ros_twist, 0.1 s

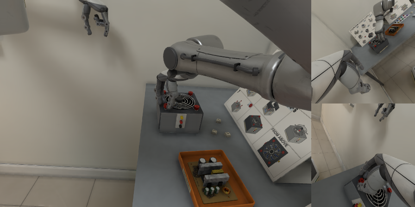R 474 -127 111, 3 2 -100, 32 95 3, 23, tips 15 31 134, 26 70 136, 7 70 135, -11 46 66. L 497 255 272, 0 0 -100, -56 83 0, 31, tips 13 -18 134, 16 -84 136, 7 -47 80, -11 -43 71. Base. Camera -1 -447 438, 69 52 -50, 63 -77 7

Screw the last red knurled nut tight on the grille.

right_twist: {linear: {x: 0.002, y: -0.005, z: 0.000}, angular: {x: -0.03, y: 0.00, z: 1.93}}
right_gripper: {position: 0.023}
right_thumb: {thumb_x: 0.000, thumb_y: 0.000, thumb_z: 0.000}
right_index: {index_x: 0.000, index_y: 0.000, index_z: 0.000}
right_middle: {middle_x: 0.000, middle_y: 0.000, middle_z: 0.000}
right_ring: {ring_x: 0.000, ring_y: 0.000, ring_z: 0.000}
left_twist: {linear: {x: 0.000, y: 0.000, z: 0.000}, angular: {x: 0.00, y: 0.00, z: 0.00}}
left_gripper: {position: 0.031}
left_thumb: {thumb_x: 0.000, thumb_y: 0.000, thumb_z: 0.000}
left_index: {index_x: 0.000, index_y: 0.000, index_z: 0.000}
left_middle: {middle_x: 0.000, middle_y: 0.000, middle_z: 0.000}
left_ring: {ring_x: 0.000, ring_y: 0.000, ring_z: 0.000}
cmd_vel: {linear: {x: 0.000, y: 0.000}, angular: {z: 0.00}}
